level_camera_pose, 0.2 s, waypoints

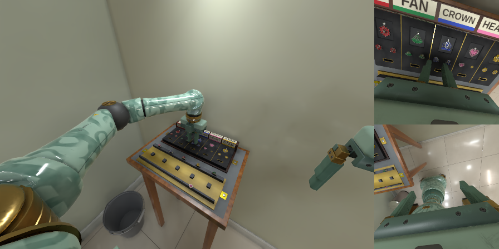R 294 221 104, 0 100 0, 84 0 -54, 110. L 28 405 471, 0 100 0, 84 0 -54, 26. Base. Head 32 34. Camera 435, 0 55 83, 100 0 0
R574555276500600500584500446110 L507601368500600500584500446026 B500500500 E500500

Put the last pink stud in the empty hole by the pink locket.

R573555276500600500584500446110 L506599359500600500584500446026
